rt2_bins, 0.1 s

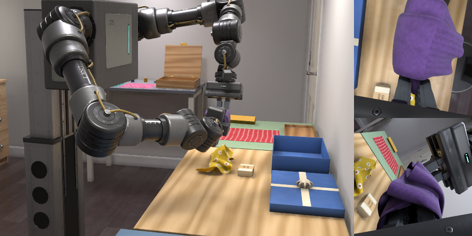R 480 -40 220, 0 100 0, 21 0 98, 11. L 480 -9 209, 0 -31 -95, -100 0 0, 7. Base. Camera 757 -1477 523, -27 94 -20, 96 28 1

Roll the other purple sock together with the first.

0 128 128 128 128 128 128 208 128 128 128 128 128 128 246 128 128 128
